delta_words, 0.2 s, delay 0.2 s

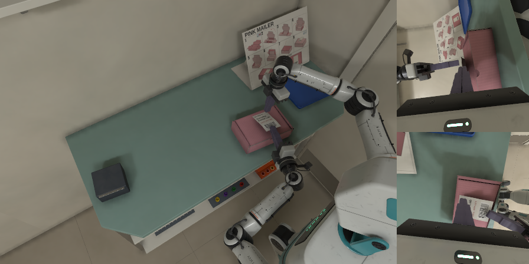R 318 939 711, 1 100 0, 41 -1 -91, 0. L 330 953 608, -13 15 98, 2 99 -15, 0. Base. Camera 1902, 0 85 53, 100 0 0

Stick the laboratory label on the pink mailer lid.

R left 17 down 34 near 8 tipleft 1 L right 2 down 11 away 1 tipaway 0 open 12 B500500500
